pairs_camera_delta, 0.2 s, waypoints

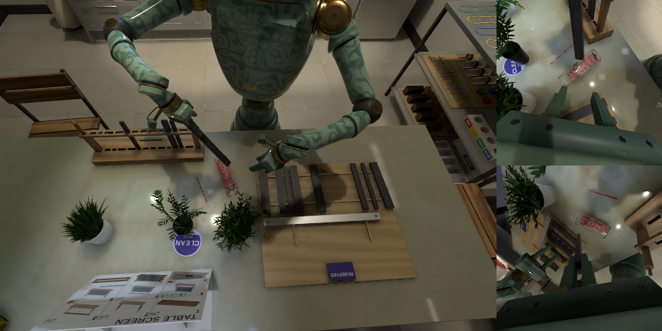R -175 -114 867, 47 55 69, -68 -26 68, 9. L 30 -6 926, -57 25 78, 50 -65 57, 45. Base. Camera 1013, 2 -48 -88

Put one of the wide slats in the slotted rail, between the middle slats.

R: position x=-60 y=-22 z=-14 rotation rx=+7.9 ry=+0.4 rz=+13.0 grip=-9 | L: position x=+15 y=+26 z=+23 rotation rx=-11.4 ry=+15.0 rz=+8.8 | base forward=+0 left=+0 turn_left=+0.0
